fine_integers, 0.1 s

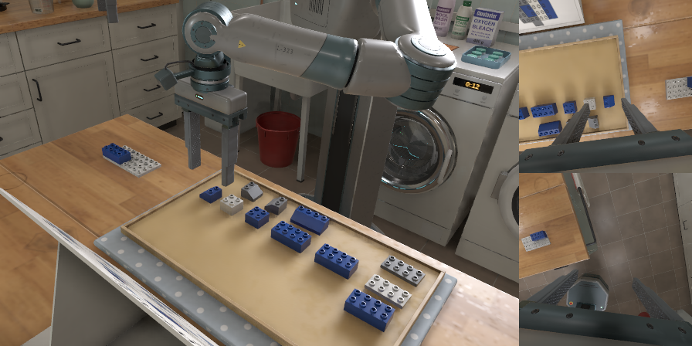R 654 -150 1114, 0 0 -100, 0 -100 0, 128. L 598 439 952, 1 0 -100, 42 -91 0, 75. Base. Camera 848 1099 1390, -40 -75 -53, -89 45 4
65439,-14986,111374,-31391,3,-16,12800,59766,43901,95208,-30693,-6681,-86,7467,0,0,0

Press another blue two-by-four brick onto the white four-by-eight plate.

65443,-15001,111360,-31398,3,-17,12800,56748,50166,95365,-30665,-6679,-28,7467,-4,-4,-4
